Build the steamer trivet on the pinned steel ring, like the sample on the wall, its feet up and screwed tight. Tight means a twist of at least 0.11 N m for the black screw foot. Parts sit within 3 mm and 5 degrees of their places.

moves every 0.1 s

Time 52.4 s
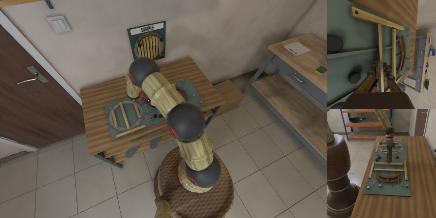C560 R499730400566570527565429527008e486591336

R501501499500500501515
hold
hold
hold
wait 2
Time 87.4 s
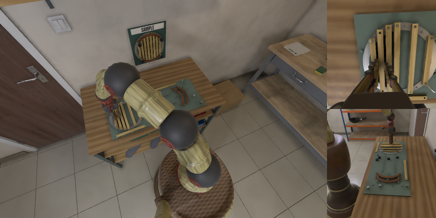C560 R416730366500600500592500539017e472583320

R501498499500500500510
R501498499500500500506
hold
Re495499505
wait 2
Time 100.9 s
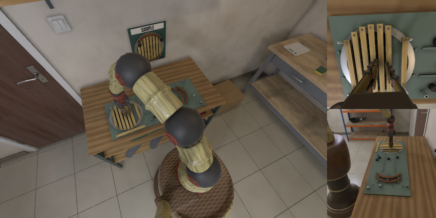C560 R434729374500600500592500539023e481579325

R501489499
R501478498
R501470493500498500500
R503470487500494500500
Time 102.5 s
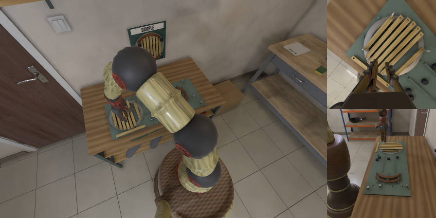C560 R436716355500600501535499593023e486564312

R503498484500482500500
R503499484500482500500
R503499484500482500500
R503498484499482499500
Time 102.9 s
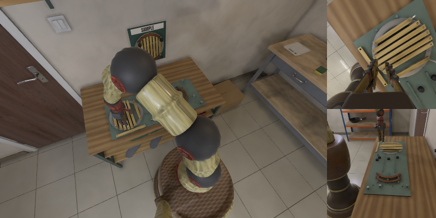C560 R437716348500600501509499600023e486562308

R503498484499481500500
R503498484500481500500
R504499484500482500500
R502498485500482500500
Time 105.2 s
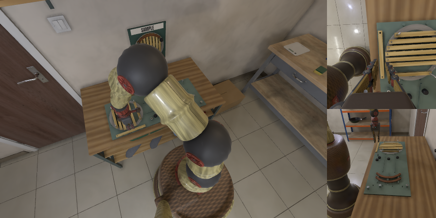C560 R449715340500600500462500593023e492557304

R523509507
R511510503
R504507500
hold
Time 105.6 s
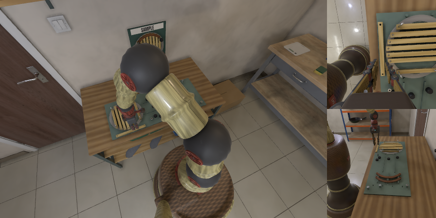C560 R454719342500600500462500593023e493559306

hold
hold
hold
hold
hold
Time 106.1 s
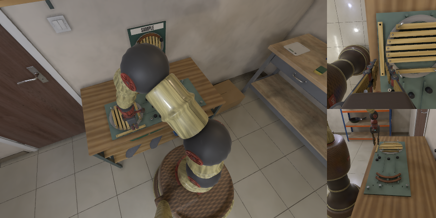C560 R454719342500600500462500593023e493559306

R501508499
R501518499
R502524499
R501523500
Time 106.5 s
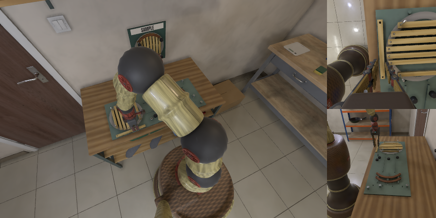C560 R453725342500600500462500593023e490563309

R502518499
R501511500
R502504499
hold
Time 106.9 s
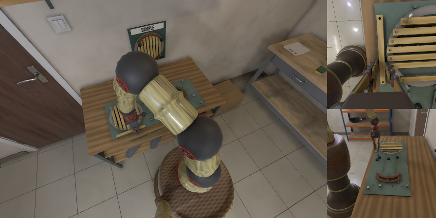C560 R454732342500600500462500593023e487567312

hold
hold
R501498500500500500486
hold
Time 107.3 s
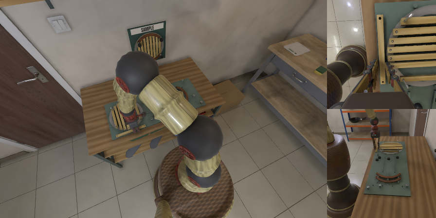C560 R454731342500600500462500593023e487567312

hold
hold
R501499499
hold
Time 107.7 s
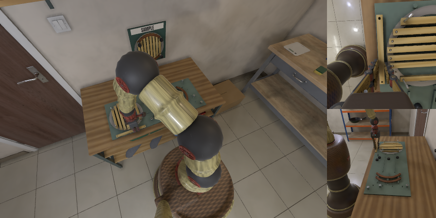C560 R454731342500600500462500593017e487567312

hold
hold
hold
hold
R501489500
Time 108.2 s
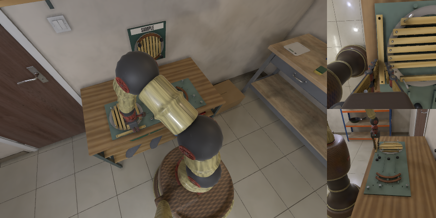C560 R454731342500600500462500593017e487567312

R501478501
R500466505
R500462509500502500500
R500471510499509500500
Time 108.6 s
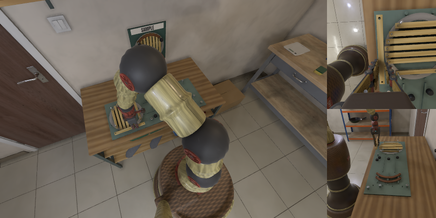C560 R453720344500600501463499593017e493560308

R500485509499515500500
R499494508500518500500
R499495508500519500500
R500495507500519500500
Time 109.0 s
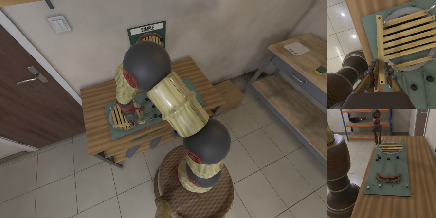C560 R453716347500600500487500599017e495558308

R500496508500518500500
R500497509500518500500
R499497510500518501500
R499497511500518501500
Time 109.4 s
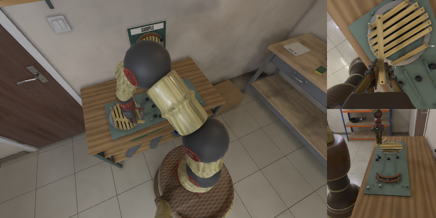C560 R452715351500600500514500599017e495559310

R499497511500518500500
R500498511500518500500
R500499511501518500500
R500499511501519500500
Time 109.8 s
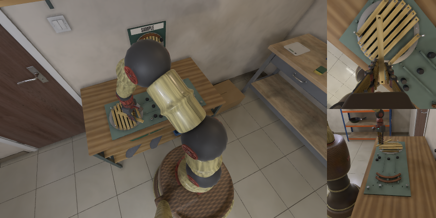C560 R451715356500600500540500592017e494560312

R499498511500519500500
R499498511500518501500
R499498511500518501500
R500498511500518500500
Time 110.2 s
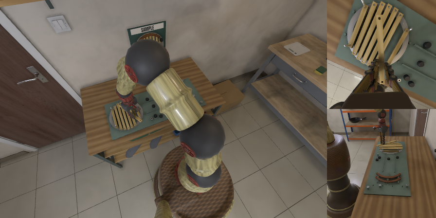C560 R451715361500600500564500577017e494562314

R500498511500518500500
R499499510501518500500
R500500509500518500500
R500501508500518501500
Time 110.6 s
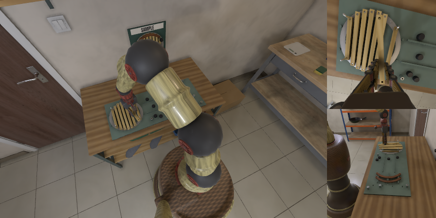C560 R450715366500600500582500557017e493563317

R500504508500518501500
R500512508500514500500
R500520508500509500500
R500522506
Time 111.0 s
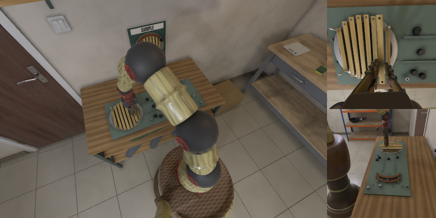C560 R449721369500600499592500539017e491568321

R501518502
R501509500
hold
hold
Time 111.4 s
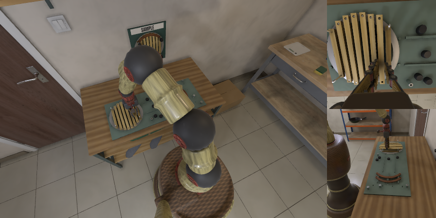C560 R449726370500600500592500538017e490571323

hold
hold
hold
hold
Re496499504
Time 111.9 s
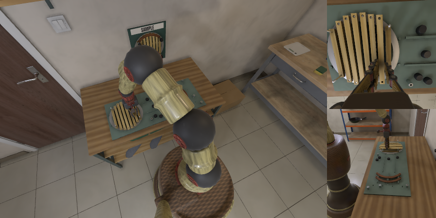C560 R449726370500600500592500538017e490571323

hold
hold
hold
hold
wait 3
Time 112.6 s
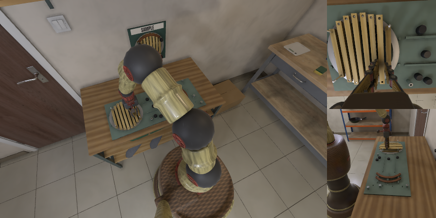C560 R449726370500600500592500538017e489571324

R502501499
R502504498
R502505498
R501504499
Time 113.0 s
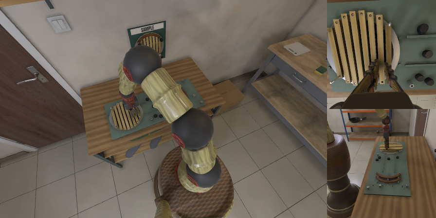C560 R450728369500600500592500538017e489572324

R501504500
R501503500
hold
R501499499
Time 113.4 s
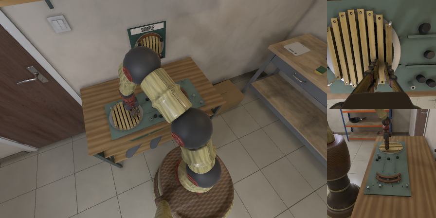C560 R449730370500600500592500538017e488573325

hold
hold
R501498500500500500510
R501498500500500500506
hold
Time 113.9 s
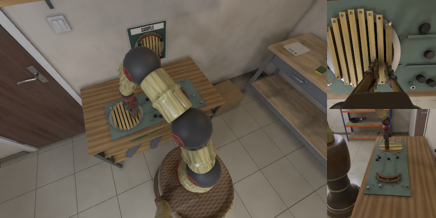C560 R449730370500600500592500538017e488573325

hold
hold
hold
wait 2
R502489499
